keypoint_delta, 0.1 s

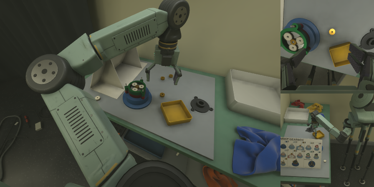R 96 308 393, 1 100 0, 99 0 -11, 108. Base. Head 18 45. Camera 459, 0 71 71, 100 0 0

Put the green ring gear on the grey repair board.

R437490512490499486506501510 B500500500 E500500
